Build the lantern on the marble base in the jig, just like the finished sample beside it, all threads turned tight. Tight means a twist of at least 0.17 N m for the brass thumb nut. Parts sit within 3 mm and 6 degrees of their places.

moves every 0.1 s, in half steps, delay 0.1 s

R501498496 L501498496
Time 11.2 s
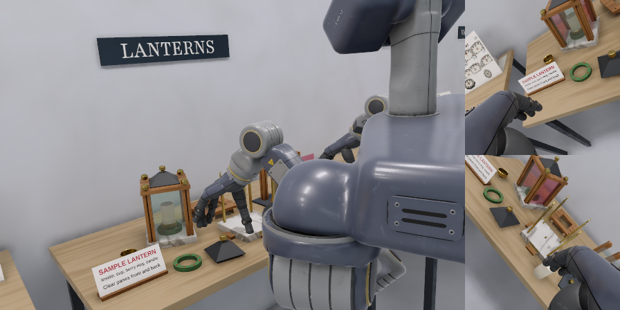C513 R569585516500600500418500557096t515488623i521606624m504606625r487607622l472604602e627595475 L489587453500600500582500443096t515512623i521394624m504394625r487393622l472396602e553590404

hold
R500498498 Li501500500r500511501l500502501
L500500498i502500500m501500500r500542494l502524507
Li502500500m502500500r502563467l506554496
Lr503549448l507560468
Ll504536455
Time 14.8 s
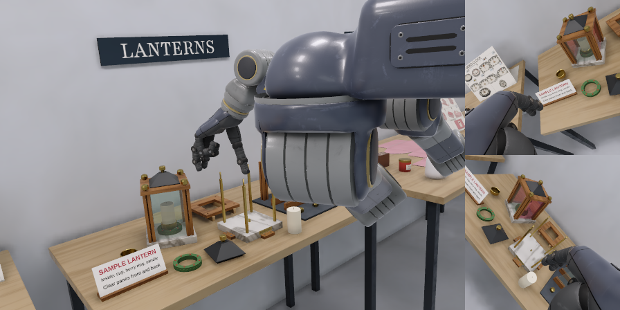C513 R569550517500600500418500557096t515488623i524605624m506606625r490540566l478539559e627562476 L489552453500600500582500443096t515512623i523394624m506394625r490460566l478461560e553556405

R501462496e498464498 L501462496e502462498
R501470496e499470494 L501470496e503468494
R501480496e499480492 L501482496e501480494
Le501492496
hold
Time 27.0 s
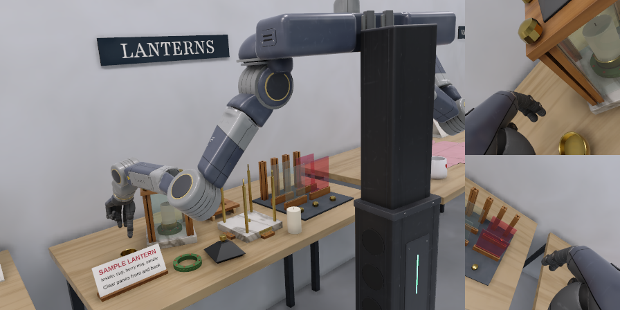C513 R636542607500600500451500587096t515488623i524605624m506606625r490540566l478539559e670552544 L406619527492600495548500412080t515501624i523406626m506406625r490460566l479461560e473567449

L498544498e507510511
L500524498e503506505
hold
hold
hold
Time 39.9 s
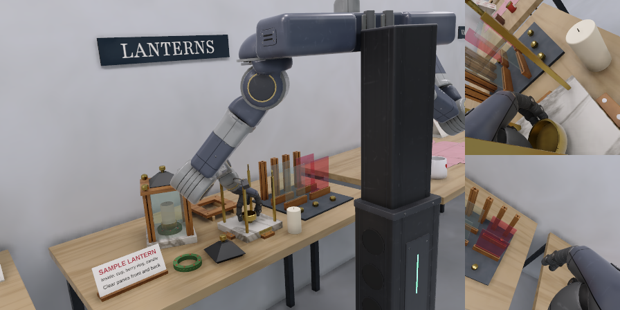C513 R636542607500600500451500587096t515488623i524605624m506606625r490540566l478539559e670552544 L503633575494600507421499439063t515493624i524415626m507415625r490458557l478459552e468569483

Ll500500503
Li500494499r500500504l500500503
Lr500500502l500500502
Lr500500502l501501502
hold
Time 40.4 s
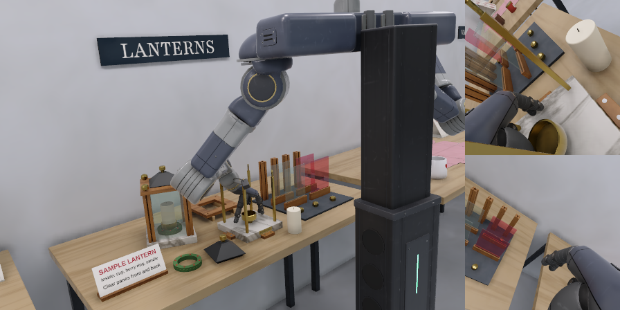C513 R636542607500600500451500587096t515488623i524605624m506606625r490540566l478539559e670552544 L503633575494600507421499439096t515512623i524395625m507394625r490459565l478460558e468569483

hold
Ll500500501
L501498496
L501488496
L498478498
L498466498
L499462496
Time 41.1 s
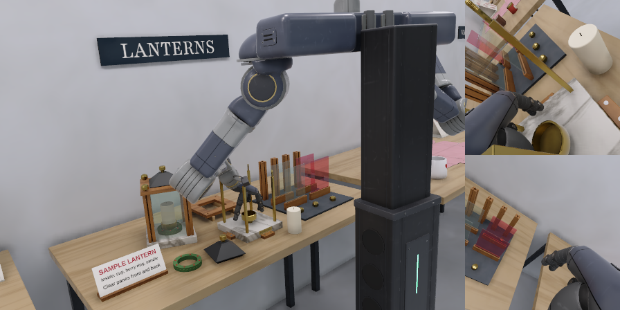C513 R636542607500600500451500587096t515488623i524605624m506606625r490540566l478539559e670552544 L503629574494600507421499439096t515512623i524395625m507394625r490459566l479461560e468569483

L493470489500498500500
L483480479500496500500
L463486459500490500500
L446490438500484500500e501500421
L436496425500480500500e507498408
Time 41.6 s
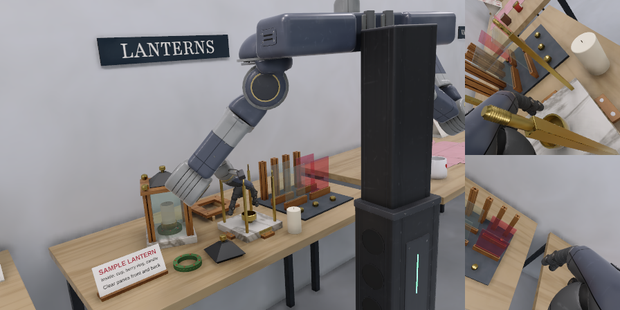C513 R636543607500600500451500587096t515488623i524605624m506606625r490540566l478539559e670552544 L497623568493600507425499434096t515512623i524395625m507394625r490459566l479461560e466568476

L430500420500480500500e515496405
L431502418500480500500e521492408
L428502419500480500500
L428504419500480500500
L428508419500480500500
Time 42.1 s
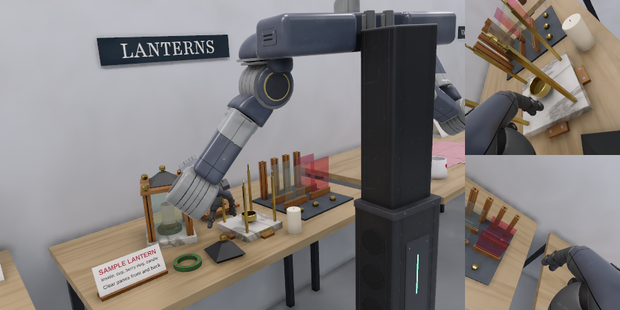C513 R636542607500600500451500587096t515488623i524605624m506606625r490540566l478539559e670552544 L478623546492599507439500421096t515512623i524395625m507394625r490459566l479461560e471566450

L430510420498480500500e525480435
L430512420498480500500e504460440
L434518424500480500500e487442446
L439522429500482500500e482438455
L453524445500486500500e486454472
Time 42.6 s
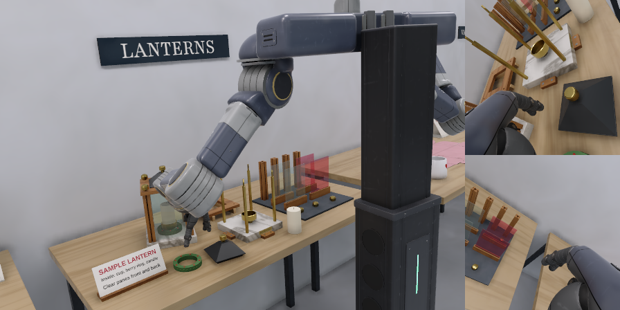C513 R636542607500600500451500587096t515488623i524605624m506606625r490540566l478539559e670552544 L459627525491599505455500411096t515512623i524395625m507394625r490459566l479461560e475557432

L467526461500490500500e490472486
L479526475500494500500e488484496
L488524486500496500500e488488502
L497514494e492494503
L500504498
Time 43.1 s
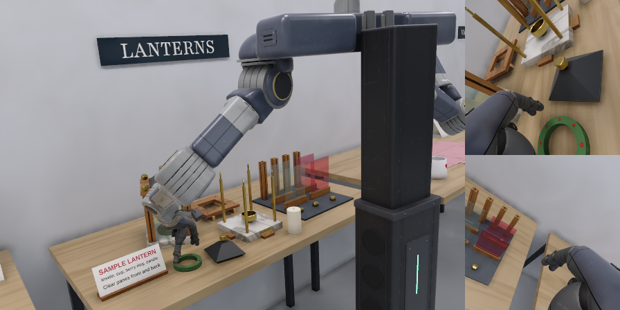C513 R636542607500600500451500587096t515488623i524605624m506606625r490540566l478539559e670552544 L452634517491599504462500408096t515512623i524395625m507394625r490459566l479461560e472549428

hold
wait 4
L500500500
hold
hold
hold
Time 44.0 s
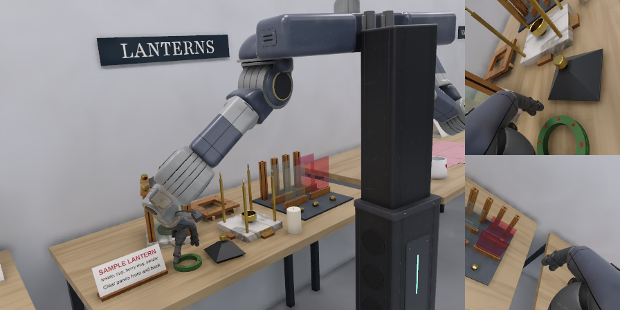C513 R636542607500600500451500587096t515488623i524605624m506606625r490540566l478539559e670552544 L452634517491599504462500408096t515512623i524395625m507394625r490459566l479461560e471549429

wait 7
L503512496
L505524497500500502500
L504528499
L502526498
L500520498
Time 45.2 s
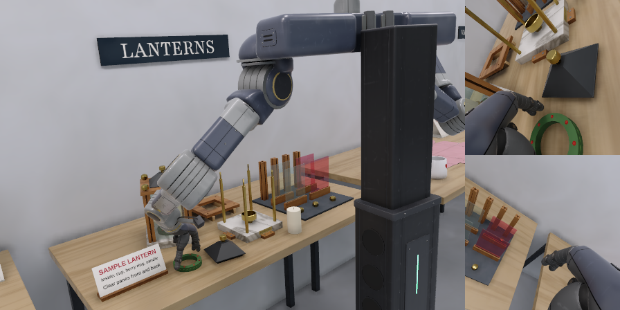C513 R636542607500600500451500587096t515488623i524605624m506606625r490540566l478539559e670552544 L453639517490599504462500408096t515512623i524395625m507394625r490459566l479461560e472552430

L500514498
hold
L500502498
hold
hold
hold
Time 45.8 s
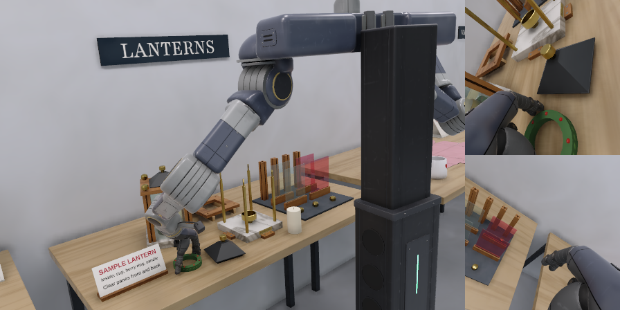C513 R636542607500600500451500587096t515488623i524605624m506606625r490540566l478539559e670552544 L453642517490599504462500408096t515512623i524395625m507394625r490459566l479461560e473554431

Lt500498501i500501500m500501500
Lt500489502i500505501m500505500
Lt500490501i500504500
Lm500505500
Lt500501500i500494498m500505500
Lm500505500
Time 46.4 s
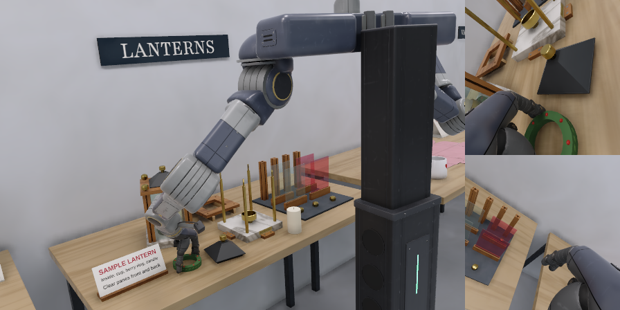C513 R636542607500600500451500587096t515488623i524605624m506606625r490540566l478539559e670552544 L453642517490599504462500408088t515504624i524403627m507399625r490459566l479461560e473554431

Li500494498m500505500
Lm500505500
Lm500505500
Lm500505500
Lt500495501i500497499m500501500
Lt500488502i501500500m500503500r500500498l500500498
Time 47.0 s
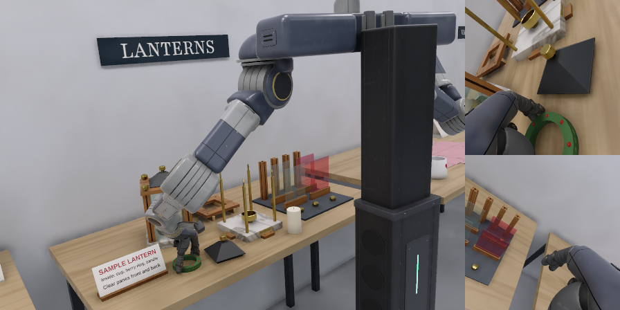C513 R636542607500600500451500587096t515488623i524605624m506606625r490540566l478539559e670552544 L453642517490599504462500408087t515506624i523401626m507407625r490459566l479461560e473554431

Lt500483502i500503501m500506500r500500497l501500497
L500484500m500508500r500500497
L500462500t500488501m500510499r500500497l501499497
L502442500r500500497e484460484
L508426503t499489501r500500497l500500498e480452483
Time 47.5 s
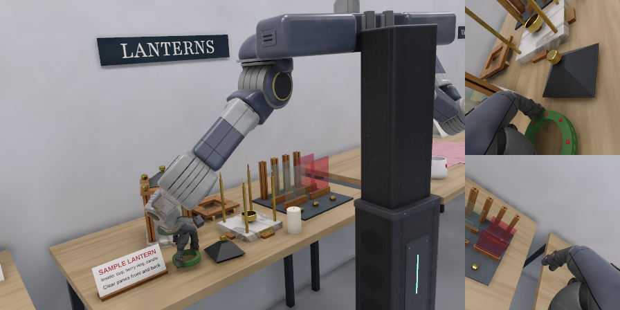C513 R636542607500600500451500587096t515488623i524605624m506606625r490540566l478539559e670552544 L453637517490599504462500408083t516501625i523403627m507405625r490459562l479460556e473552430

L513420510500502498500r500500497l500500498e480452485
L516420516500504500500
L523420525500504500500m500509500r500499497l500499498
L528422530500506500500
L535426537500508500500e468460516
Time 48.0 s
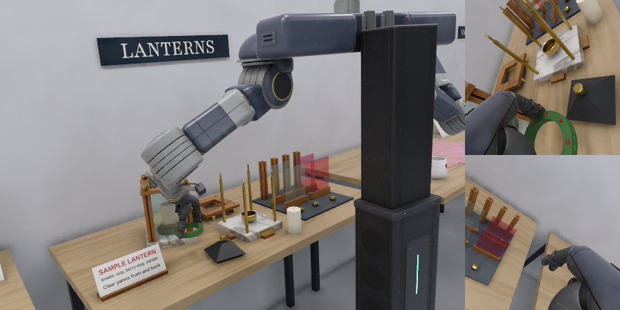C513 R636542607500600500451500587096t515488623i524605624m506606625r490540566l478539559e670552544 L457615522490599504459500409083t515501625i523403627m507405625r490459558l479460553e467539426

L540430544500508500500t500488501m500510500r499499499l500499499e462462525
L544434548500508498500e461470535
L547438553500510498500e460476543
L553442558500510500500r500499499e456476555
L558446562500512500500e454478568
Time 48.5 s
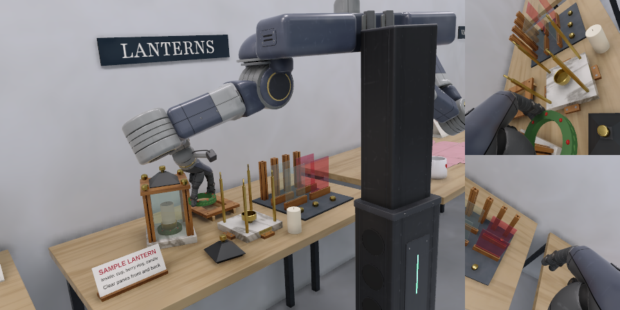C513 R636542607500600500451500587096t515488623i524605624m506606625r490540566l478539559e670552544 L469596535491599504452499413083t515501625i523403627m507405625r490458557l478458551e457530435

L562452565502512500500e459486579
L562456565502512500500e463486582
L558464561500512498500e470488589
L553476556500510500500
L549488553502510500500
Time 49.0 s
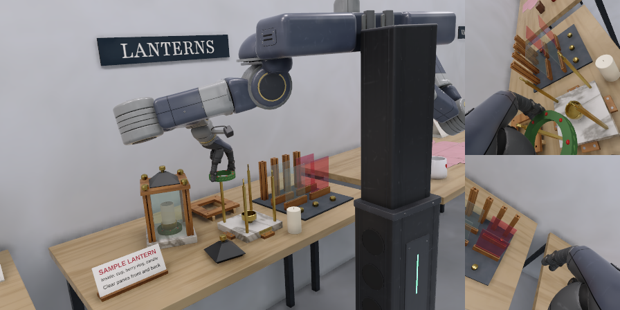C513 R636542607500600500451500587096t515488623i524605624m506606625r490540566l478539559e670552544 L485585553492600505442499419083t515501625i523403627m507405625r490457556l478458551e445525457

L546498551502510500500
L542510544500508500500
L537520537500506498500e500508561
L532532533502506498500e505516551
L528542530502506500500
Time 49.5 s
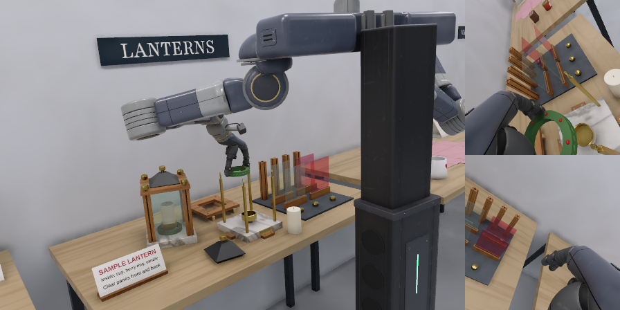C513 R636543607500600500451500587096t515488623i524605624m506606625r490540566l478539559e670552544 L497587567492600506436499423083t515501625i523403627m507405625r490457556l478458551e443527477

L525556526500506500500
L519566521500504500500
L516576514502502500500
L513584510502502500500e518544519
L507584505e518540515
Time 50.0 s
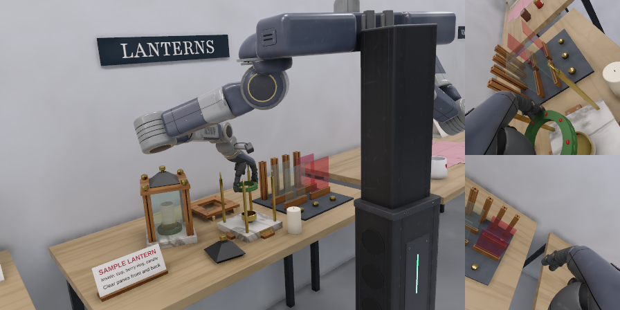C513 R636543607500600500451500587096t515488623i524605624m506606625r490540566l478539559e670552544 L503606573492600506433499426083t515501625i523403627m507405625r490457556l478458551e447537487

L504580503e519540509
L502568500e517534506
L500554498
L499532496
L498512498
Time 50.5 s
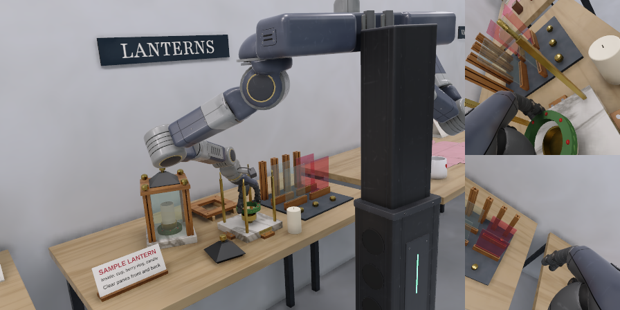C513 R636542607500600500451500587096t515488623i524605624m506606625r490540566l478539559e670552544 L504625574492600506432499426083t515501625i523403627m507405625r490457556l478458551e452547490

hold
hold
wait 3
L499496496
hold
hold
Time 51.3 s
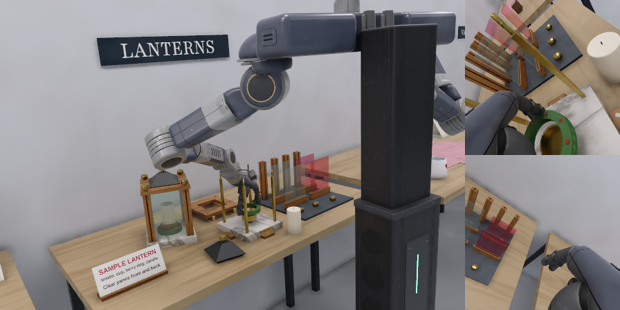C513 R636542607500600500451500587096t515488623i524605624m506606625r490540566l478539559e670552544 L503625574492599507432500426083t515501625i523403627m507405625r490457556l478458551e452547490

hold
L500500498
L500504498
L502508498
L502508498
L500508498
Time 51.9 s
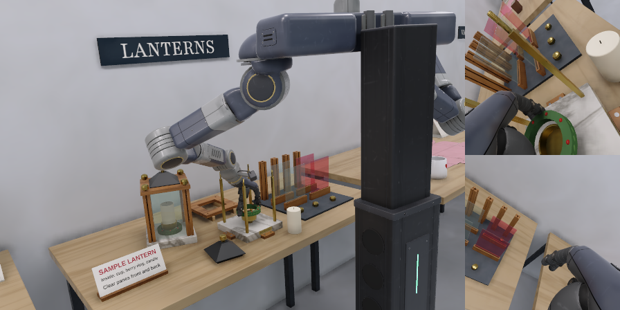C513 R636542607500600500451500587096t515488623i524605624m506606625r490540566l478539559e670552544 L504626574492599507432500426083t515501625i523403627m507405625r490457556l478458551e452548490

L499510496
L501510496
L500508498
L500508498
L500510498
